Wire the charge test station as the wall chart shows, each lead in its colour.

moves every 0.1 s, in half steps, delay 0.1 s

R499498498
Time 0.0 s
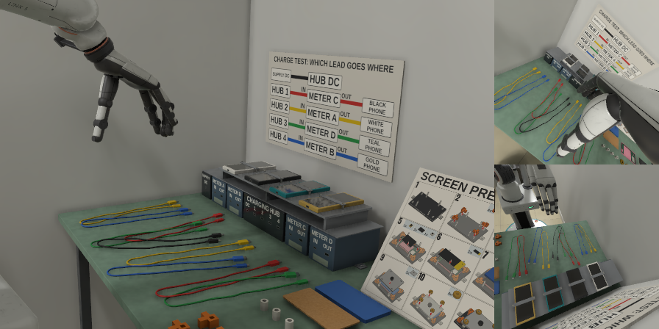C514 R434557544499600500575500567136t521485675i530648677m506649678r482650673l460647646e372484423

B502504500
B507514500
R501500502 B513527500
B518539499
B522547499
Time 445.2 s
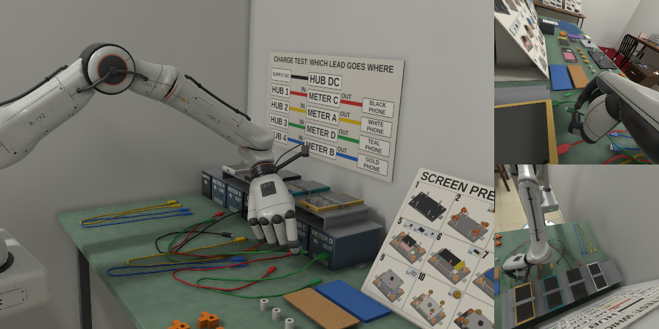C514 R534625529533595500500500400000t524552655i526580657m509564589r485561580l469560572e428519516

R502498499501466498500t502515492i503486492
R500498500501466498500m500500501
R501498502501464498500t502516491i502485491
R502496499501466498500
R504498501499466498500
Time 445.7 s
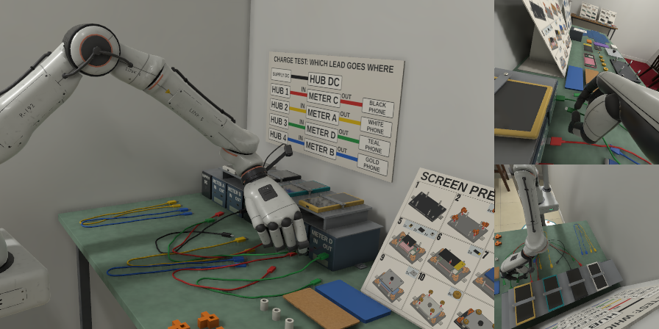C514 R535625531533594513536500407000t524552655i526580657m509564590r485561579l469560572e421508510

R511500509499468498500
R517502516501474498500
R519506517502486499500
R520508513502496499500t502517491m500500499
R512506507t502515492i503486492
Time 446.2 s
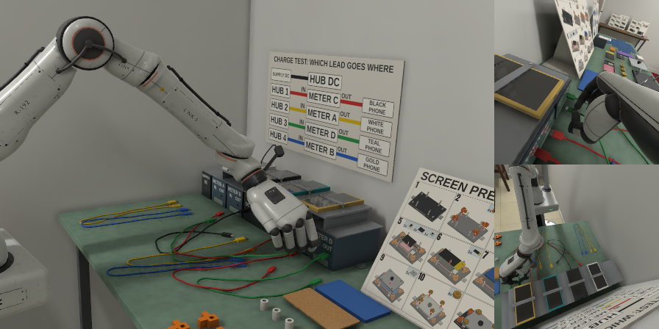C514 R538626534530593520556500417000t525552655i526580657m509564590r485561579l469560572e421508508

Rt502514493i503488493
Rt501509495i502492495m500501499r500501499l500500499
Rt501508496i501493496
hold
R500496500500502500500l501500500
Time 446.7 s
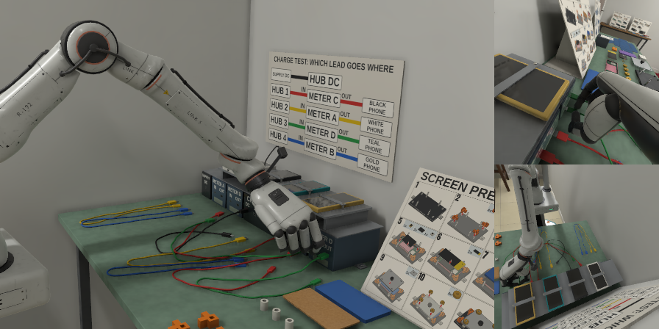C514 R540627535530593521556500417000t525552655i526580657m509565589r485562579l468560572e422509509

R498494499500506500500
R496494499500508500500
hold
hold
hold
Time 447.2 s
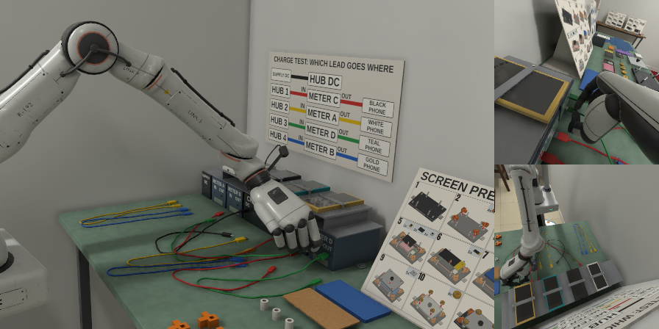C514 R540627535531593519552500415000t525552655i526580657m509565588r485562579l469560571e422509509

R500500500500494500500
R500500500500490500500
hold
hold
hold
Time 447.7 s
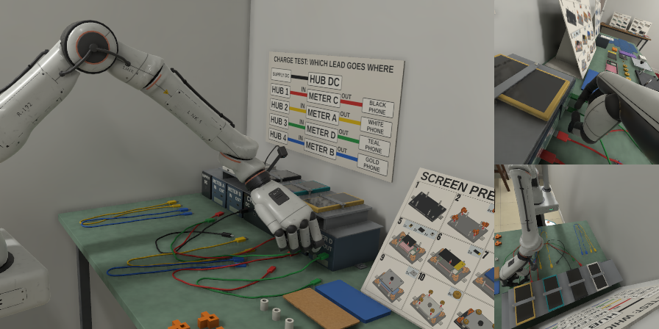C514 R540627535530593521556500417000t525552655i526580657m509565588r485562579l469560571e422509509

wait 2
R500498500
Rt500509495i501492496m500499500
R502498501500498500500
R505498503
R505498503
R505496505t501510495i502491495l501500501
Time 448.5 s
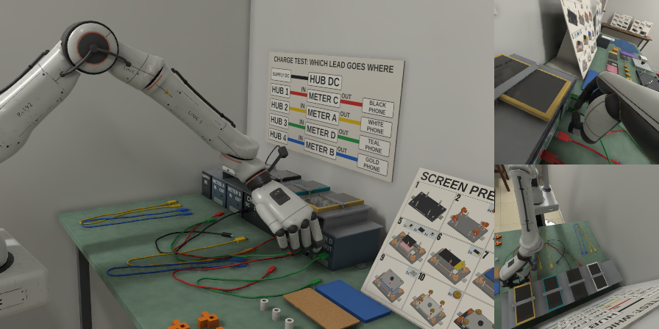C514 R541627535530593521557500418000t524552655i526580657m509564588r485562579l469560571e423509509

R506496507t502512494i502489494
R506496507t503514493i502487493
Rt504516492i503486492r500499500
R503496503t504518491i503484491
Rt505519490i504482490
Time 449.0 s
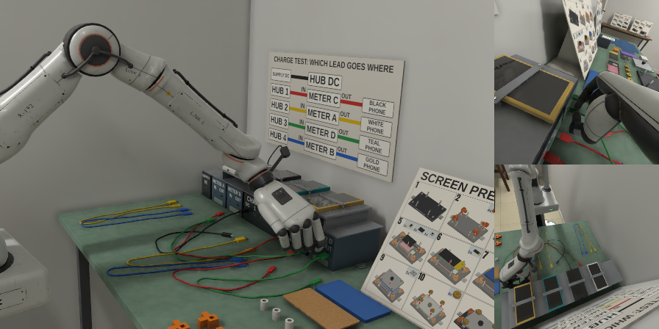C514 R542627536530593521557500418000t523552655i526580657m509564588r486561579l469560572e423510509

hold
hold
hold
hold
R501494504
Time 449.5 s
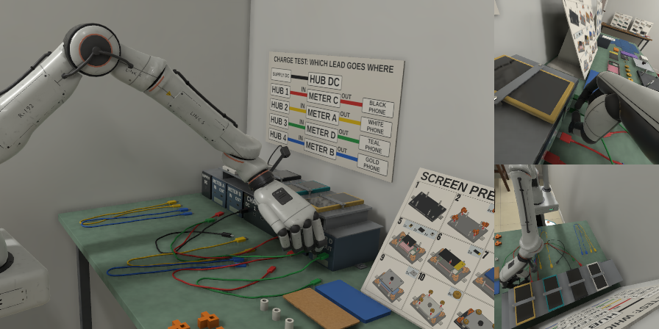C514 R542627536530593521557500418000t524552655i526580657m509564588r486561579l469560572e423510509

R502494506
R503494510
R501494512
R505492511
hold
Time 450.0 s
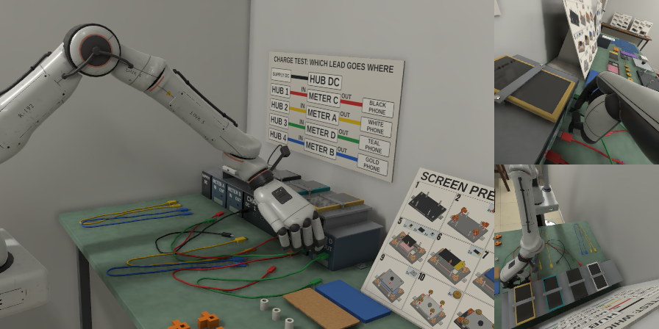C514 R542627537530593521556500417000t524552655i526580657m509564588r486561579l469560572e423510510

R505496505
hold
hold
hold
hold
R501498502
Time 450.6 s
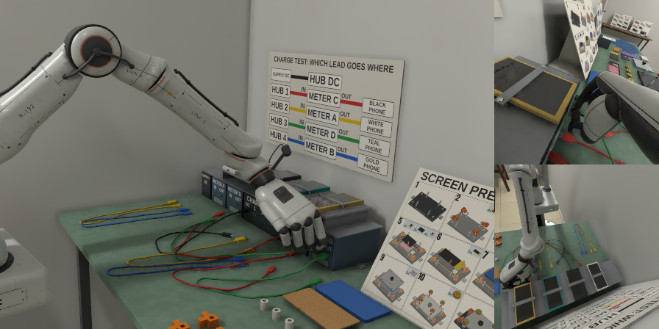C514 R543626537530593521556500417000t525552655i526580657m509564588r486561579l469560572e424511510

R500500500t502515492i503486492r500501499
Rt501511494i502490494
Rt500509495i501492495
Rt500507496i500494496
Rt500506497i501495497
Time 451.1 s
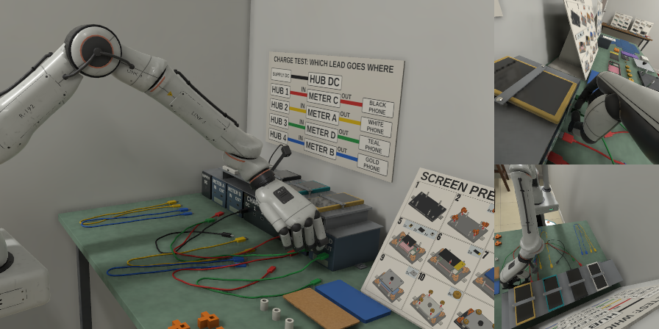C514 R543627537530593521557500418000t525552655i526580657m509564588r486562579l469560572e424511510

Rt500505498i501496498
Rt501504498m500500501r500499501
Rt500503498m500500503r500499502l501499502
Ri500497499m500499504r500498503l501498503
Rm500499505r500498504l501498504
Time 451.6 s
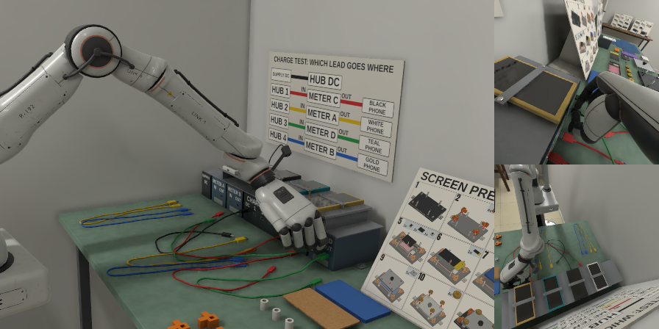C514 R543627538530593521557500418000t525552655i526580657m509563591r486561581l469558574e424511510

Rt500503499m500499504
Rt501504499i501496498m500500503r500499502l501500502
Rt501506497i501494496m500500501l501500500
R495498497t501508497i501492496m500501497r500501498l500501498
R484496488t501508496r500501497l500501497
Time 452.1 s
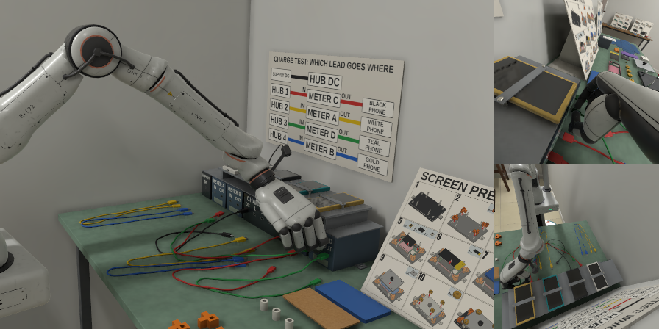C514 R543627538530593521557500418000t524552655i526580657m509563595r486559585l470557576e424511510

R476496482500504500500i502492496m500501496r500501496
R476498480500516500500m500500497r499501497l500501498
R478500481500526500500
R483502482499530502500t501510495i501490495m500500499
R484504482499532502500t502512494i502488493r500501499
